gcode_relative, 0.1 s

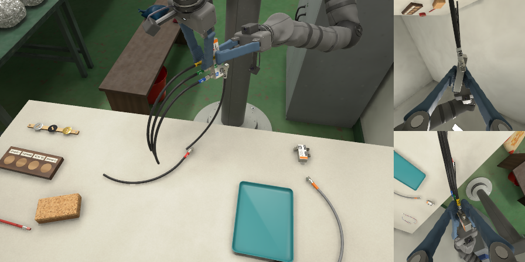R 669 -77 316, -16 12 -98, -64 -77 1, 10. L 637 -49 306, 76 -64 14, 57 75 35, 16. Camera 1228 13 753, -61 -13 -78, -16 99 -4

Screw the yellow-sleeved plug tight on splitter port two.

T1 G91 G1 X0.0 Y0.0 Z0.0 A0.0 B0.0 C0.0 S0.0
T2 G91 G1 X0.0 Y0.0 Z0.0 A0.0 B0.0 C0.0 S0.2
